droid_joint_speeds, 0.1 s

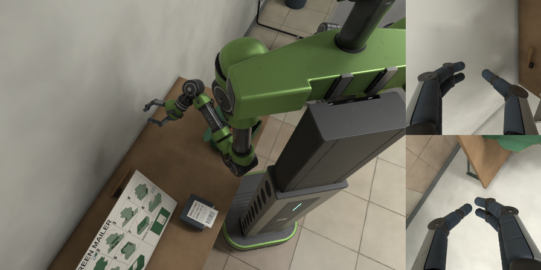R joints 12 10 110 16 -103 -104, 548 -175 1026, 15 78 -61, -34 62 71, 4, tips 0 -11 145, 12 11 147, -12 10 146. L joints 26 -17 135 -50 -109 5, 295 528 1068, 19 93 -33, -73 -9 -68, 30, tips 0 24 145, 12 -23 146, -12 -23 146. Torso joints 693. Base. Camera -374 395 2043, 48 -7 -88, -17 -99 -1

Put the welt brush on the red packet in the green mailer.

[0.00, 0.00, 0.00, 0.00, 0.00, 0.00, 0.97, 0.000, 0.000, 0.000, 0.000, 0.000, 0.000, 0.000, 0.000, 0.000, 0.66, 0.20, -0.25, 0.83, 0.06, 1.27, 0.76, 0.000, 0.000, 0.000, 0.000, 0.000, 0.000, 0.000, 0.000, 0.000, 0.000, 0.000, 0.000, 0.00]
